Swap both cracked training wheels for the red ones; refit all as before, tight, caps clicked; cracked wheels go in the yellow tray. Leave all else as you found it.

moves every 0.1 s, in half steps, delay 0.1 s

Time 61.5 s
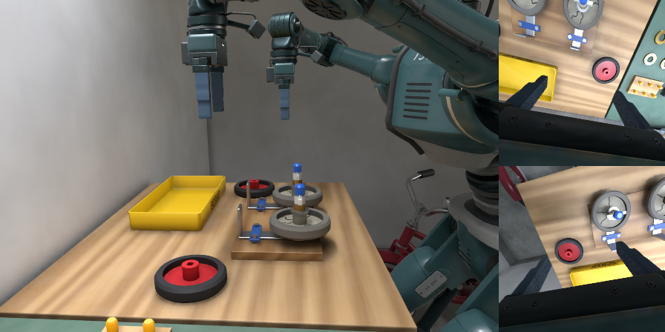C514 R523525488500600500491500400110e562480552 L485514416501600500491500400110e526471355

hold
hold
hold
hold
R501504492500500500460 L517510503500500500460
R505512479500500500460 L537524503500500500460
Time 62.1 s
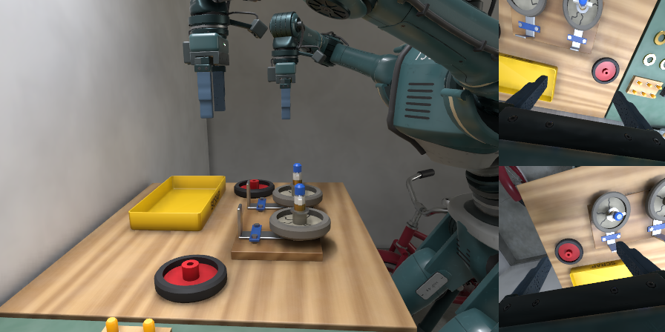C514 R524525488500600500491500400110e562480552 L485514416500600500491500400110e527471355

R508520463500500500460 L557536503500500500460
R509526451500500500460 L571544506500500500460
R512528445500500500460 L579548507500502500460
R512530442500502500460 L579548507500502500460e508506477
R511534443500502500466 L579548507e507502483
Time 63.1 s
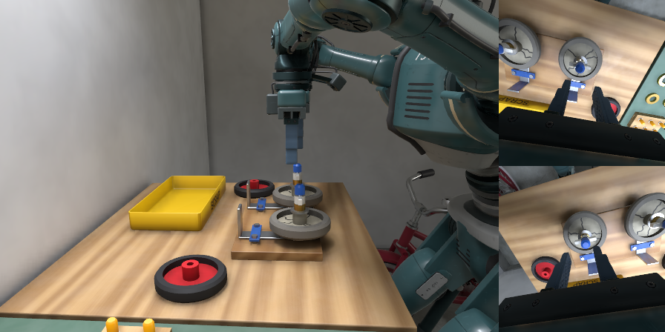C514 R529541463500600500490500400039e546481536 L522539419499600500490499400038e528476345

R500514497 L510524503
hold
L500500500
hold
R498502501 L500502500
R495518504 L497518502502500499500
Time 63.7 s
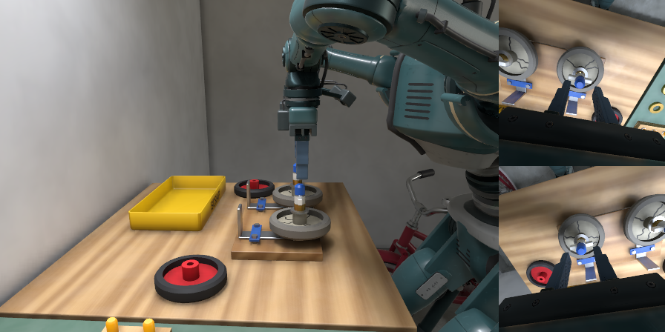C514 R529545462500600500490500400039e544483535 L525544419500600500490500400038e527478346

R492536506 L495532506
R494542505 L496538505
R498540501500500500462 L498536501500500500462e493512507
R500524500 L500522500e496506505
R499510498 L500508500e500498503
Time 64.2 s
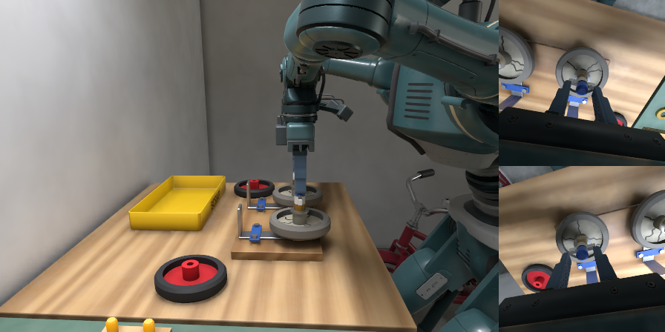C514 R528553463500600500490500400039e543487536 L524552420500600500490500400032e525482347

R499502498 L500502500e501496502
Le500502500
hold
hold
hold
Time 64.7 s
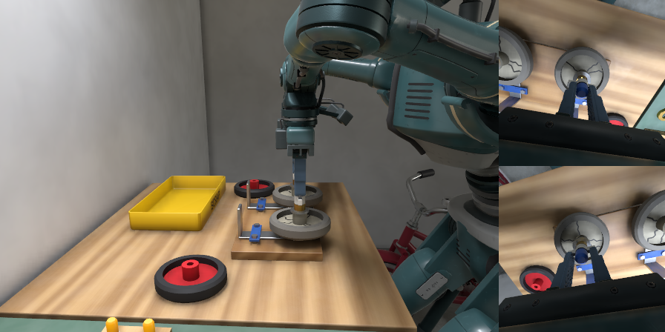C514 R528554462500600500490500400024e543488535 L524553420500600500490500400019e525482347

hold
R500476500 L500484500
R502454503 L499464498
R504444519 L494444495
R503458542 L485452486
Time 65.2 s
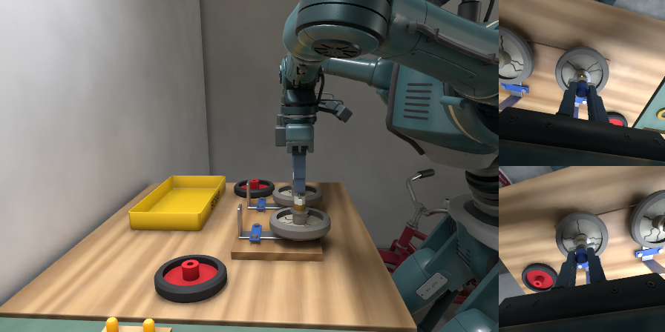C514 R528549463500600500490500400019e544486536 L524550420501600501490501400019e526480346

R501478570500500500500e553494556 L463470470
R502492592 L444486454
R504498601 L435496444
R503500604 L433502442
R505502603 L435508444498500501500e515514469
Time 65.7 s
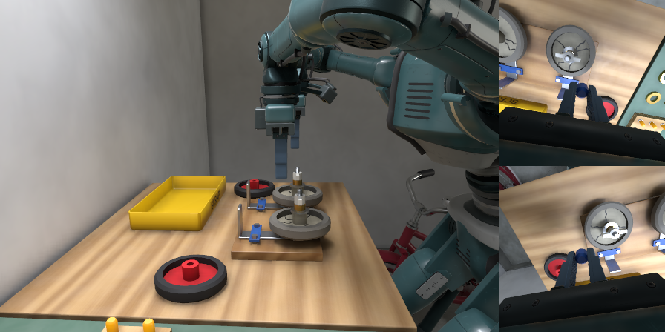C514 R529543483500600499490499400019e560486552 L513542411501600501490501400019e530480338

R504504601 L436518445e511514477
R501516598 L444540454e506520484
R501534590 L456560463
R503562569 L472576475
R501584546 L486584488
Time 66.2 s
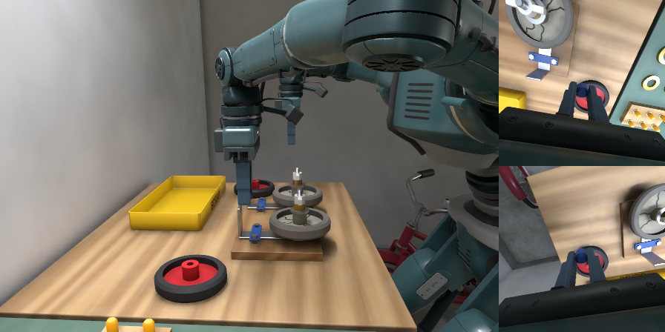C514 R530547510500600500490500400019e582495564 L497551397501600500490500400019e533486332

R500596524e510522503 L495586496
R499600508e494516499 L500586500
R498596501 L500580500
R499588498 L500570500
R500562500 L501546502
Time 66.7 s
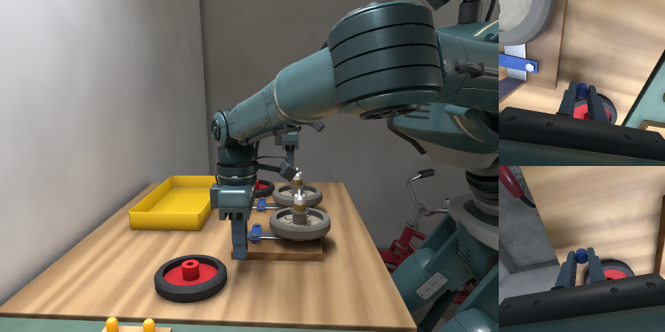C514 R530573516500600500490500400019e584501565 L495574395501600500490500400019e530497333

R500534500 L501524502
R500512500 L500510500
R500504500
hold
hold
R500502500500500500519 L499502498500500500519
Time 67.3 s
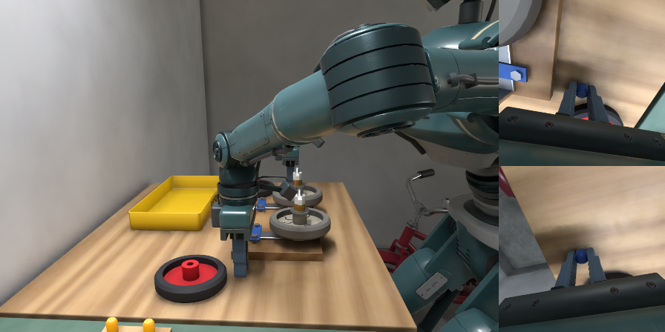C514 R530582516500600500490500400019e582503565 L496581396500600500490500400019e529500334

R500500500
R500498500 L500498500
R500492500 L500494500
R500476500 L500482500
R502454499500500500528 L500468500
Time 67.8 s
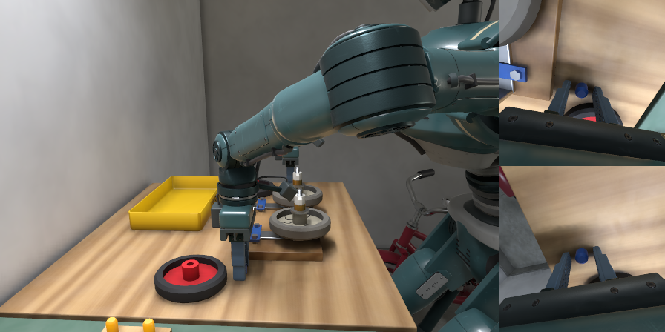C514 R530581516500600500490500400038e583503565 L496580396500600500490500400038e529500334

R501430492 L501448502e505472496
R503416483 L506432501500500500528e508464494
R506424461 L517428503e512468489
R513444436 L532436507e513472488
R516470417 L550454508e515476487
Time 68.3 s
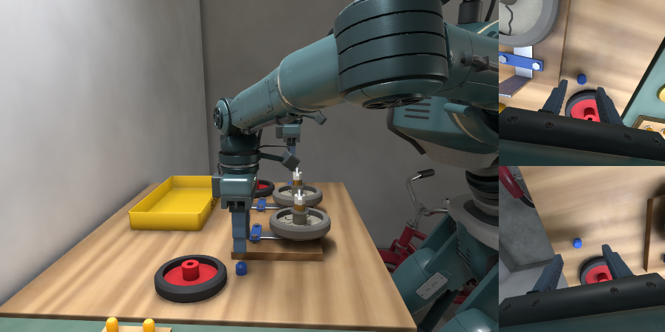C514 R531563512499600500490500400066e583499565 L497566396500600500490500400052e531493331

R518490408e429480470 L563470512e513482488
R515498405 L569486517e509488491
R514500406 L565496525
R507502411 L549500537
R495500422 L533500545
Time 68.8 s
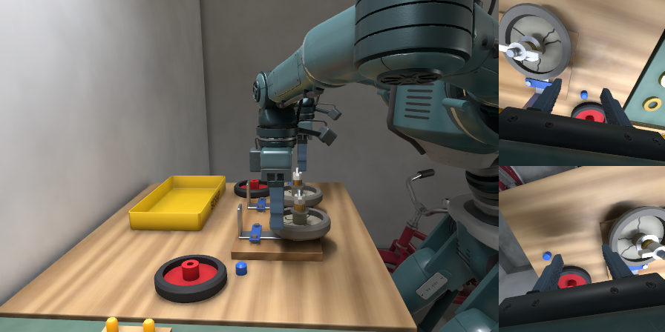C514 R535559487500600500490500400066e564494556 L514558400500600500490500400066e534488329

R480500455 L531502529
R467500489 L537500508
R456500504 L544500496
R441498503 L558500498
R441498486 L555500515
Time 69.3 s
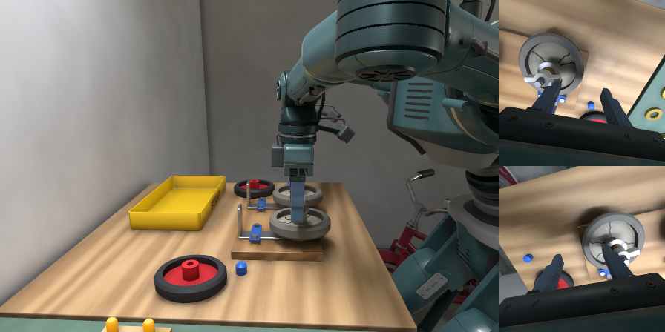C514 R531559477502600500492500400066e553494548 L522558406498600500492500400066e531487333

R464500467e468492466 L532498534e481490531
R490500458 L510500545e474490543
R516500457 L486500545e476494545
R547500469 L453500534e483504527
R569500487 L429498514e492508513
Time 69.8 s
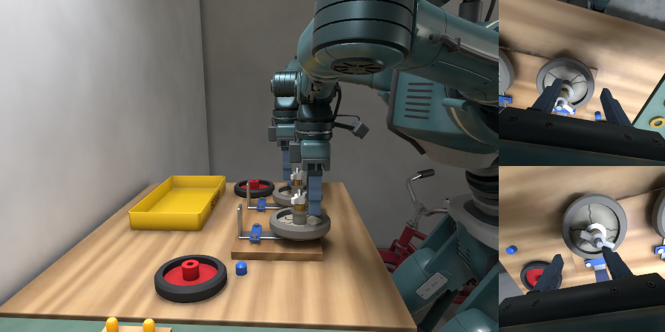C514 R524559469500600500490500400066e546492540 L529558414500600499490499400066e527486341

R563500512 L436498487e505506489
R539500534 L460500465e517500468
R511500546 L489500454e524500458
R487500547 L513500453
R453498534 L548500468
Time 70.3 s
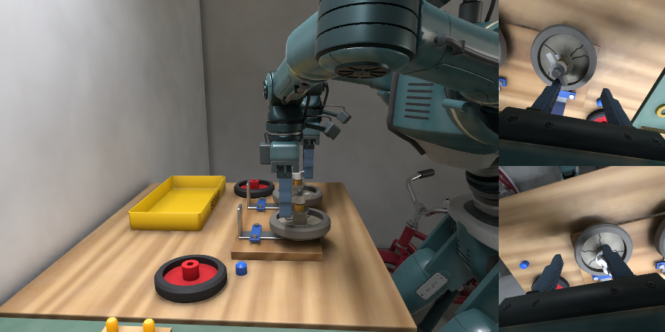C514 R536559473500600499490499400067e551492546 L517558410500600500490500400066e529487337

R430498516 L569500487
R436498490 L563500512
R461500466 L539500534
R490500455 L510500545
R514500455 L487500547
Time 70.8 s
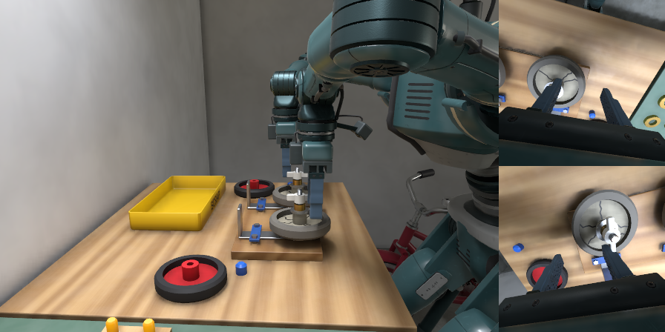C514 R523559474500600500491500400066e549493544 L530558409499600500490500400066e530486336

R545500467e488488484 L453500534
R568500485 L431498513
R564500510 L436498487
R543500533 L460500465e516498471
R513500545 L489500454
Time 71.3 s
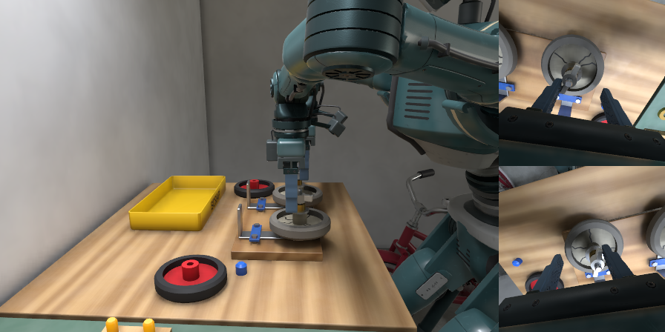C514 R534559468499600500490500400066e547491541 L519557415500600500490500401066e526487342

R487500547 L514498455
R453498534 L548500468
R430498516 L568500485
R436498490 L563500512
R460500465 L539500534
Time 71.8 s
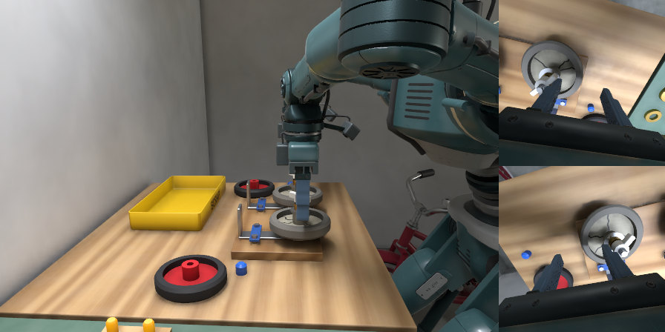C514 R527558477500600500491500400066e553493547 L525557406500600500490500400066e532487332

R489500454e465490461 L510500545
R507500455 L491500546
R512500472 L491500531
hold
hold
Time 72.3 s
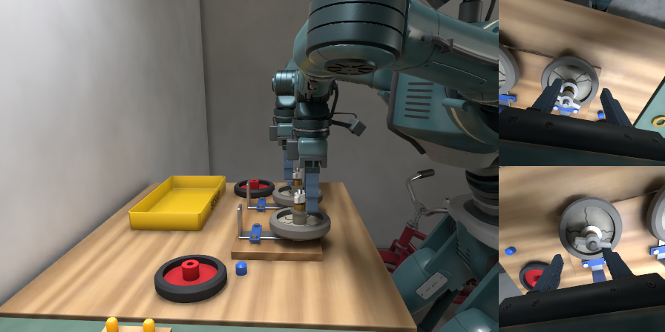C514 R524558468500600500490500400066e545492539 L529557415500600500490500400066e526486342

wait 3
L499500498
hold
hold
R536500496 L462500502
R568500495 L430500501
